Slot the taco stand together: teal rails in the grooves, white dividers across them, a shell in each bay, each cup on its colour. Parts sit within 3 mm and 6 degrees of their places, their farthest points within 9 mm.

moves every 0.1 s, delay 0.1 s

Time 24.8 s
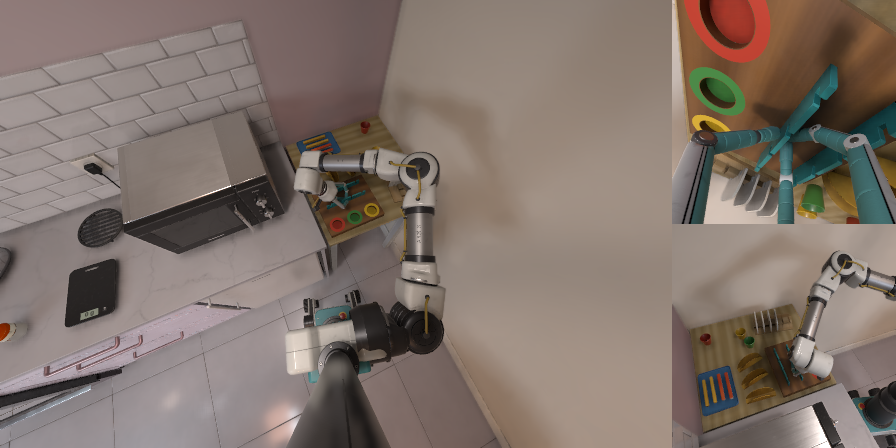C567 R512722373549584524460497592006t500489698i506506698m495506698e557626338

R506474501500500501500t500494501i505502501m492503501
R514469505499501502500t500494501i506502501m491502501
R531471512498502505500t500497501i506502501m494501501
R546477518497503507500
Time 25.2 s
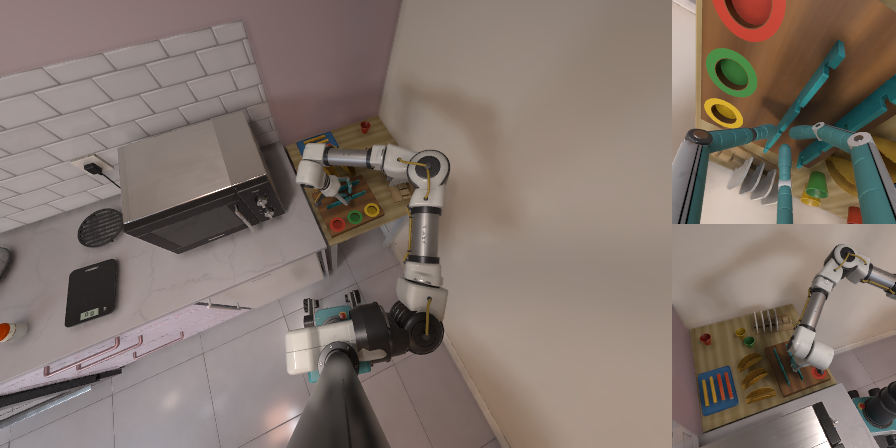C567 R516713374547585523460497592019t500483699i512508699m487508699e562623336

R558484522496504508500
R561488524496504508500e559503482
R562491525496504508500i501500500e555504480
R561491525497503508500
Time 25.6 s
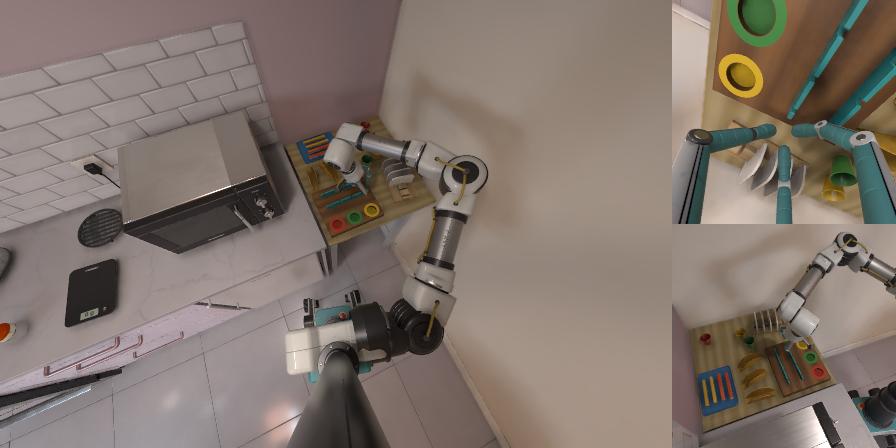C567 R535708382539590517465497594020t500483699i514509699m486509700e582622331

R561490524497503509500
R561491524496504509500
R562491524496504508500
R560492524496504508500m499500500
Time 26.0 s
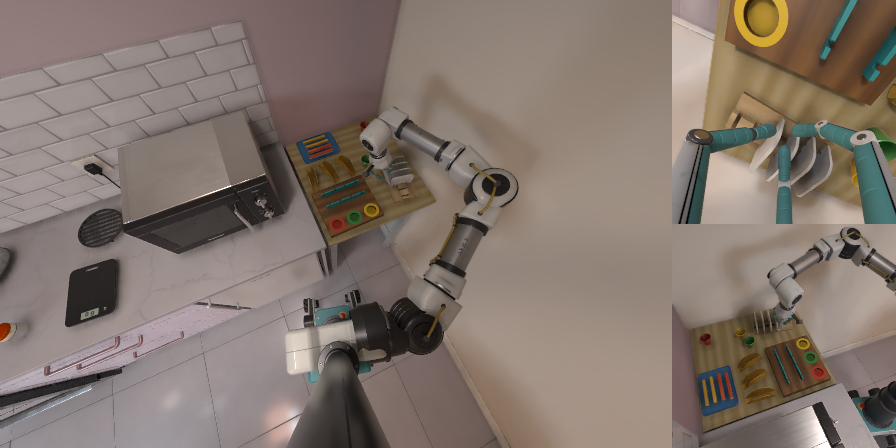C567 R557705391529595511470498595021t500483699i514509699m486509700e599625324

R553495521497503507500
R544500517498502505500
R528507510499501503500
R514511505
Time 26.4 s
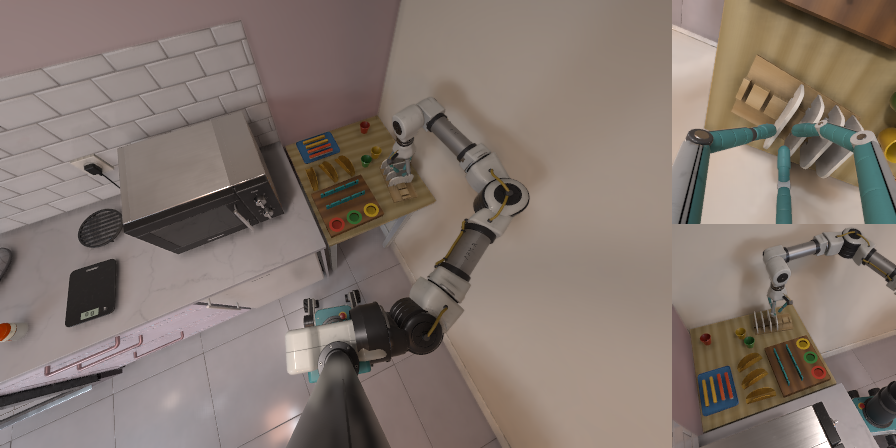C567 R575705399521598506473500596021t500483699i514509699m485509700e607629319

R503509501
hold
hold
hold
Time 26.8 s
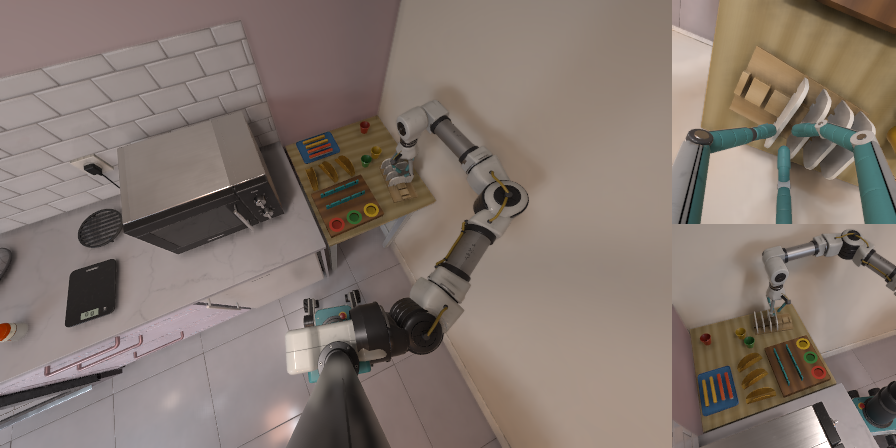C567 R577708400520598506473500596021t500483699i514509699m485509700e608631319

hold
R500505499500502500500
R500512499500503500500
R500516499500503500500e498505503
R499516499
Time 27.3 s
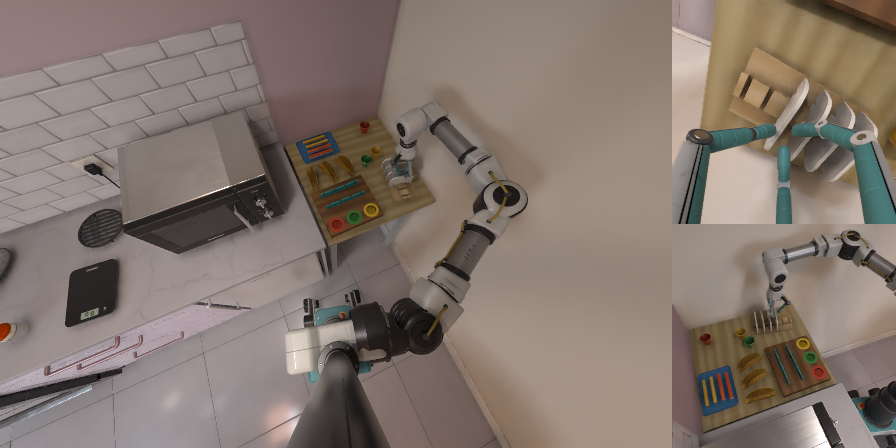C567 R577710400520598505475500597021t500483699i514509699m485509700e608632319

R499512498
R499510498
hold
R499502499
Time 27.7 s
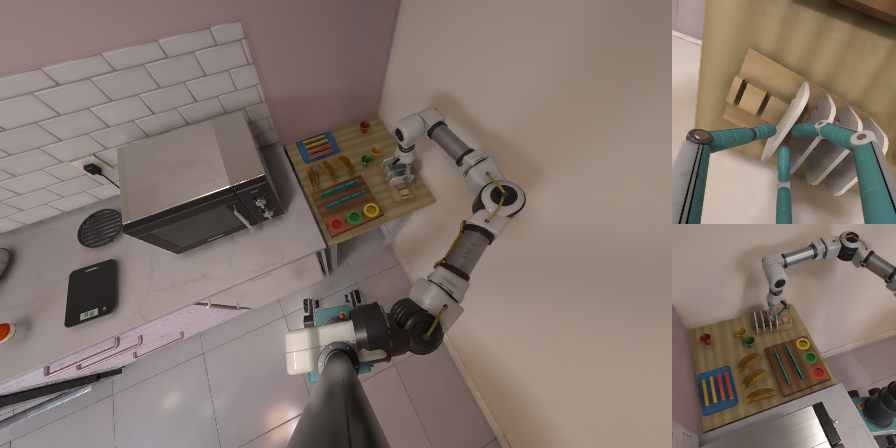C567 R577715399520598505476500597021t500483699i514509699m485509700e608633319

hold
hold
R499500498t500505500i496498500m505497500
hold
R500500499t500505500i496497500m505497500
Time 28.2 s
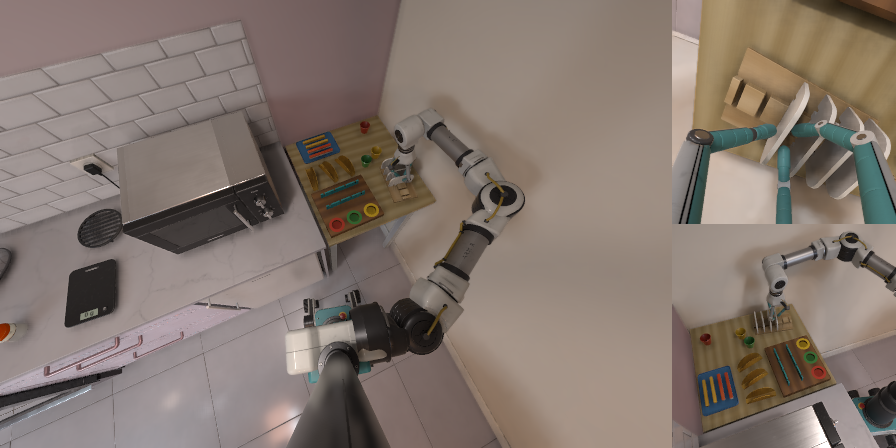C567 R577716400520598505476500597019t500485699i514508699m486508700e608633319

Rt500505500i496497500m505497500
R499499499t500505500m505497500
Rt500499500i501500500m505497500
Ri501500500m505496499
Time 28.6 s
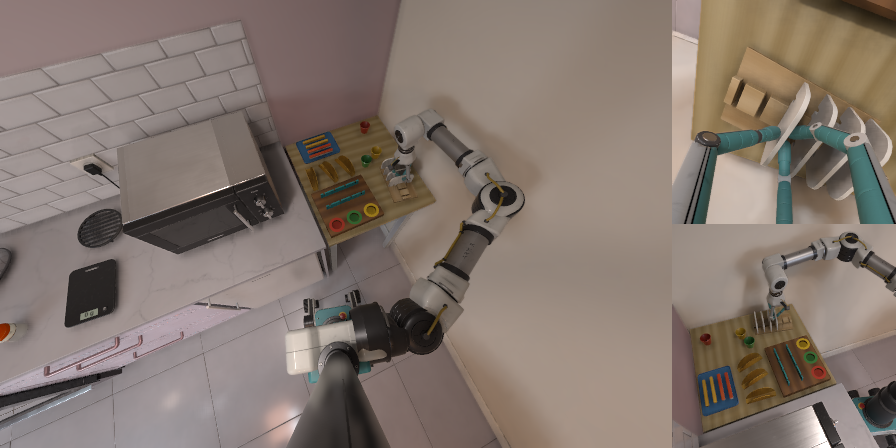C567 R577717400520598505476500597008t500489700i509506700m492506700e608633319

R499498498t500508497i493495497m507495496
R499491498t500519493i481489492m516489491
R499483498500501500500t500527489i473484486m524484485
R494473498500504500500t500526489i472483485m526481485
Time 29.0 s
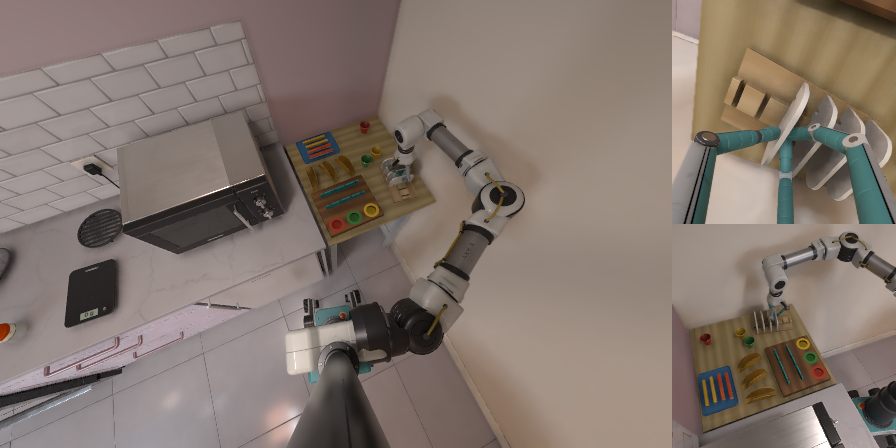C567 R577716399520598505476500597002t500490699i506504698m497504699e608633319

R486468496501508500500
R472471491501513500500m526482484
R460477487500518500500
R452484485500522500500
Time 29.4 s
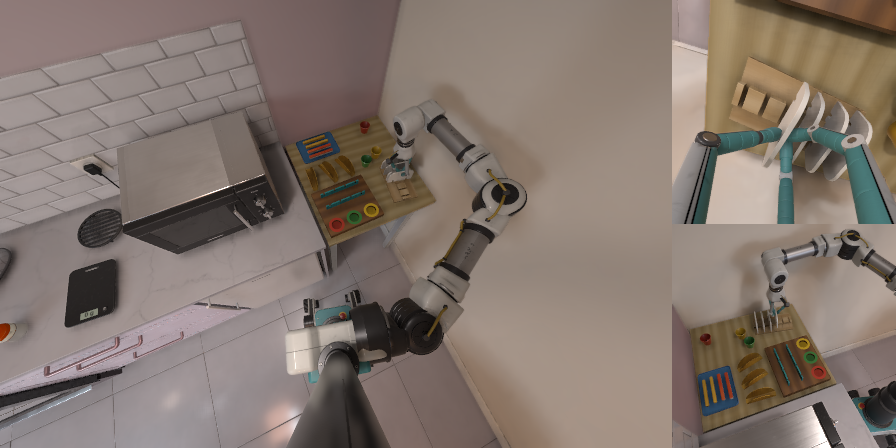C567 R573707398520598504485499599001t500491699i505504698m498504698e606629320

R449489484500523500500e474492515
R448492483500523500500e474493514
R448492483500523500500e473495514
R448492483500523501500e471496515
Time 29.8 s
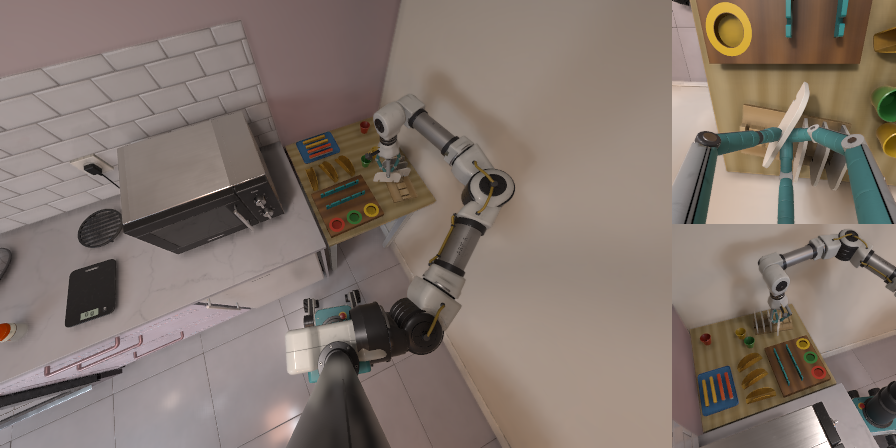C567 R555703393521598498513499599001t500491699i505504698m498505698e597626325

R448492484500524501500
R448492484500524501500
R449492483500523500500
R449493483500523500500
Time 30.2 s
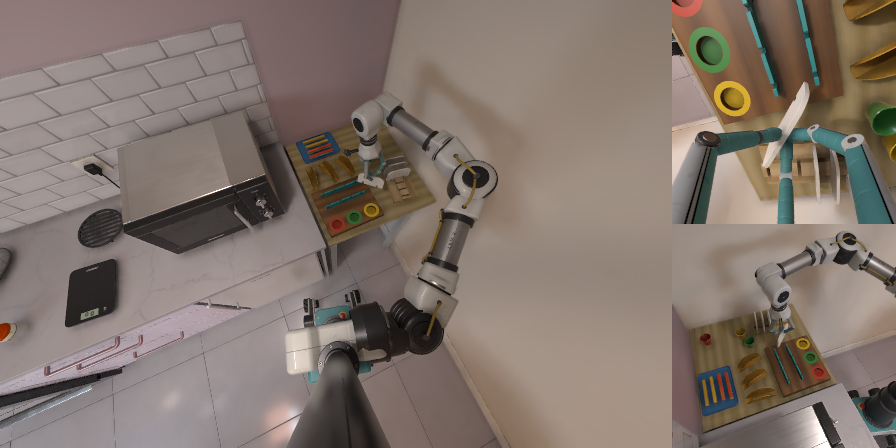C567 R537700387519598492541499591001t500491699i505504698m498505698e587624330

R449492483500523500500
R449492483501523501500e471498509
R449492483501523501500e471495507
R449493483500523501500
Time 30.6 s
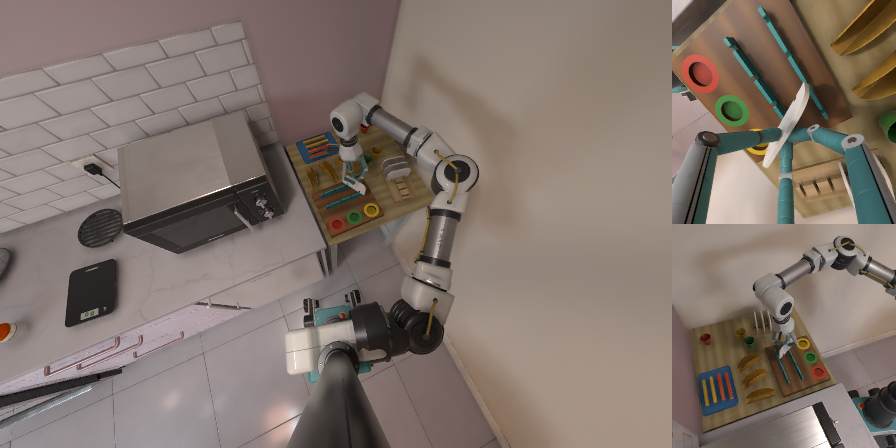C567 R518698381516598487565499576001t500491699i505504698m498505698e576623333

R449494483500523501500
R452501483500522500500
R458508485500521500500
R471514490500515500500
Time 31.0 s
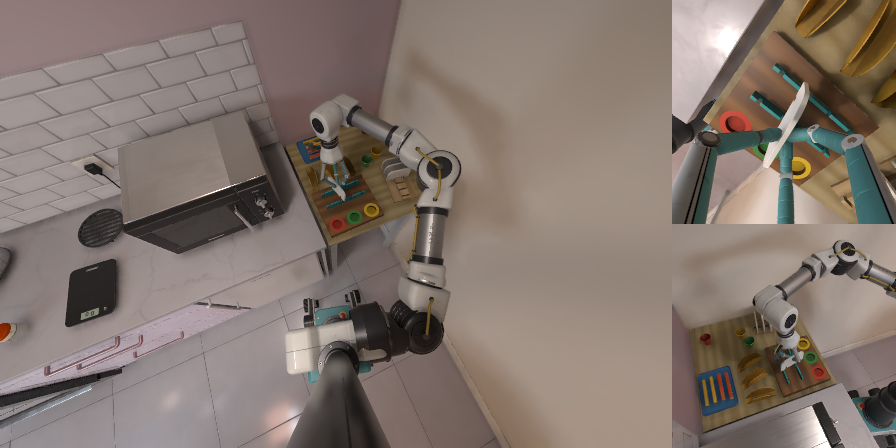C567 R500697375511598484584499554001t500491699i505504698m498505698e565622335

R484516494500509501500
R495511497
R499505498
hold
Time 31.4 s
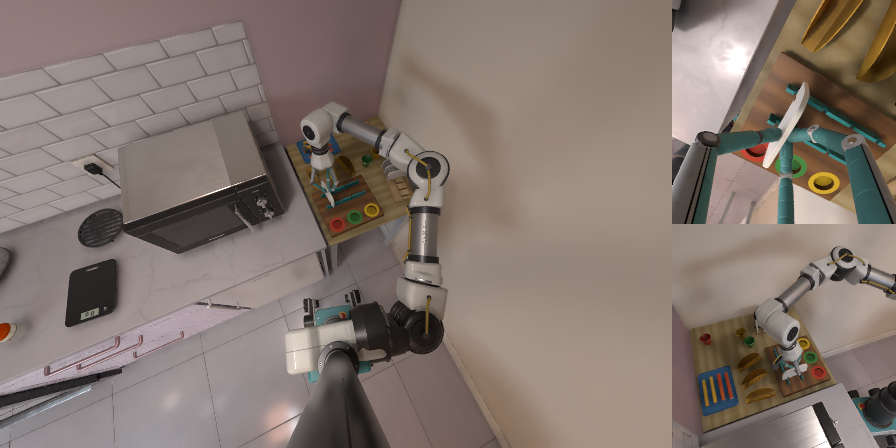C567 R493702372509598482591500542001t500491699i505504698m498505698e562625337

R499499499
hold
hold
R499501498500503500500
R498503497500505500500
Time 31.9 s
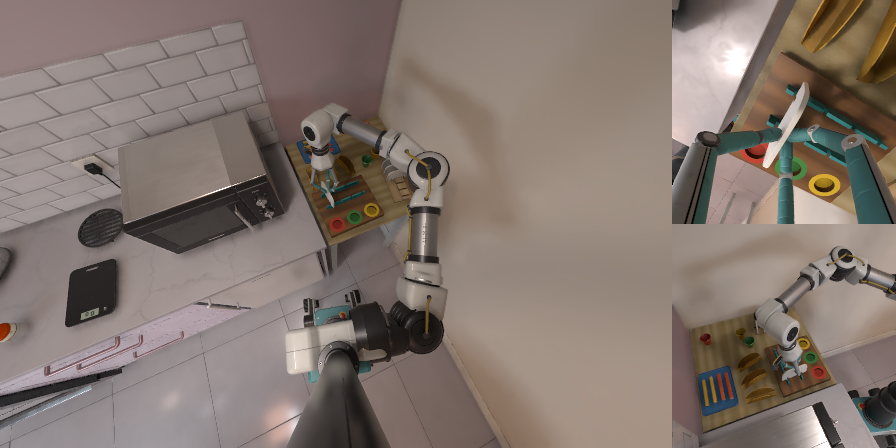C567 R493702372508598482591500542001t500491699i505504698m498505698e562625337

R498505497
R499505498
R499505498
R499505498
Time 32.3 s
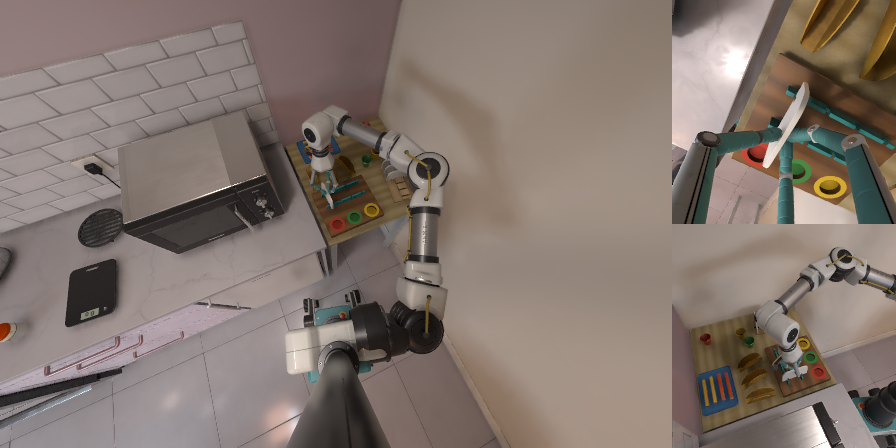C567 R493704372508598482593500538001t500491699i505504698m498505698e562626337

R499506498
R499507499
R500507499
R500507499
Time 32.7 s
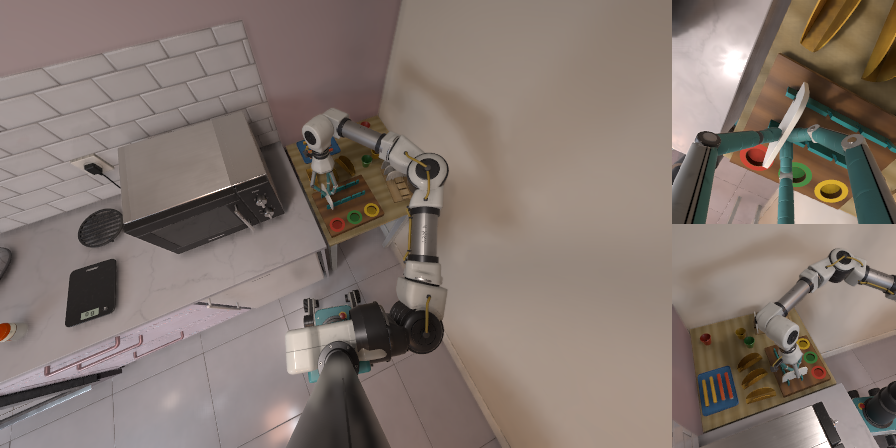C567 R492707372507598482593500538001t500491699i505504698m498505698e563627337

R499508498
R499509498
R499510499
R500511499
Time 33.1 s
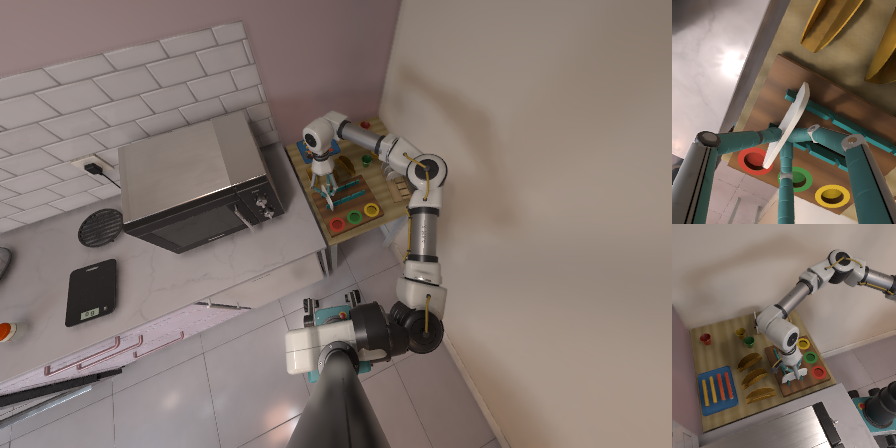C567 R492710372507598482593500538001t500492698i505505698m498505698e563629338

R500513498
R500512498
hold
hold
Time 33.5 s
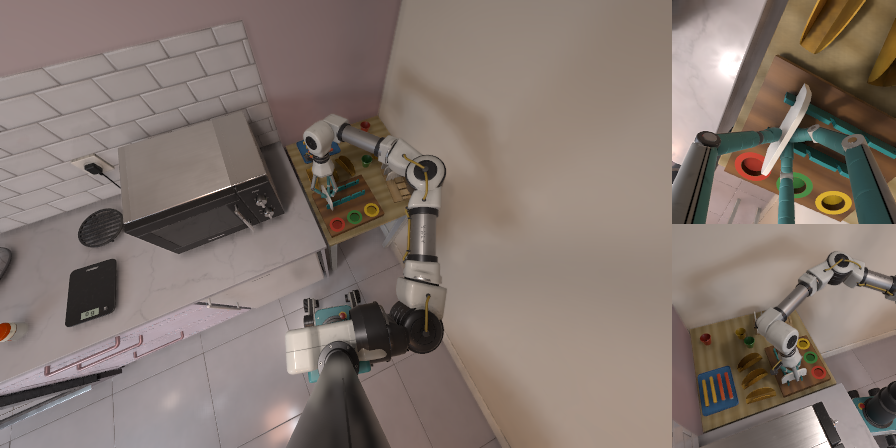C567 R492713372507598482593500538001t500492698i505505698m498505698e563631338

hold
R500507498t500528488i468480482m530479482
R500509498t500531486i465478479m533477479
R500511497i464478478m534476478
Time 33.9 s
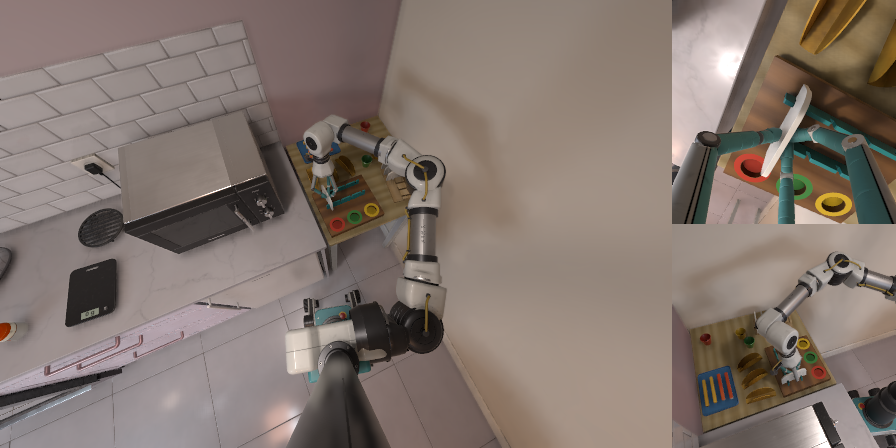C567 R492714372507598482593500538001t500492698i505505698m499505698e563631339

R500509497
R500507497e499501501
Rt500531486
hold
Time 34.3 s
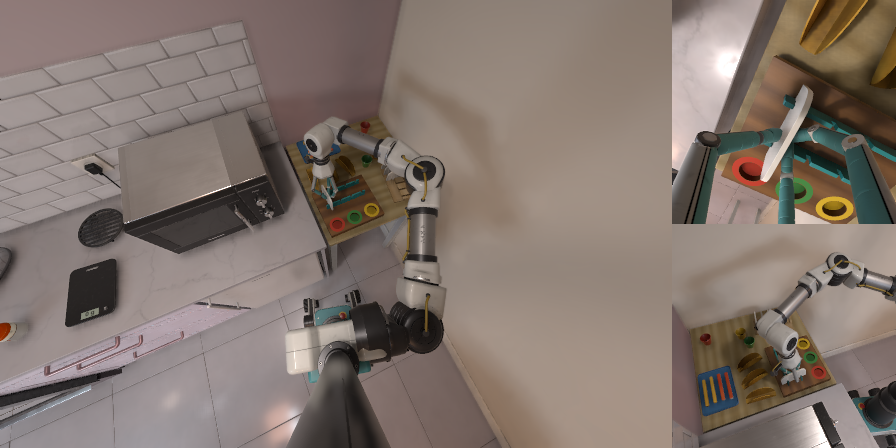C567 R492715372507598482593500538000t500492698i505505698m499505698e562631339

hold
R500507497
R500510497
R500512498
R500511498
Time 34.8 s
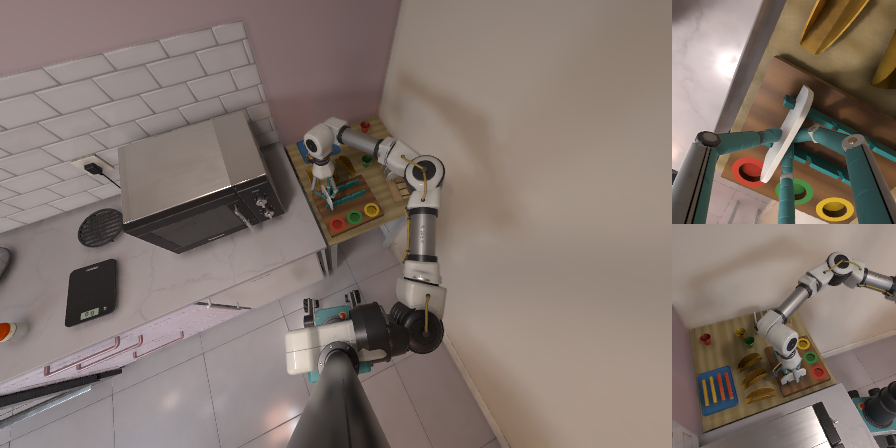C567 R492716372507598482593500538000t500492698i505505698m499505698e562631339

hold
R499502500m535476477
hold
hold
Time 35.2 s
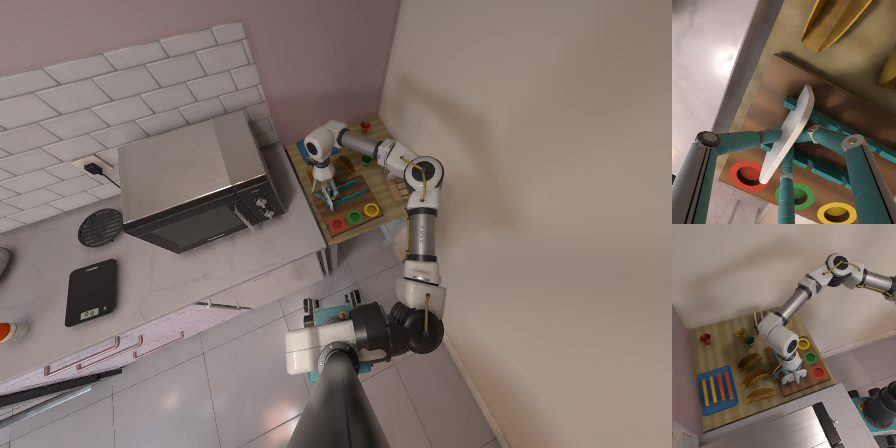C567 R493718372507598482593500538000t500492698i505505698m498505698e562632339

R499500500t500516494i481488491m518487491
R499499500t500501500i500500501m500500501
Rt500499500i501500500m499500500
R499498500t500499499i501500499m499500499
R499491499t500499499i501500499m499500499
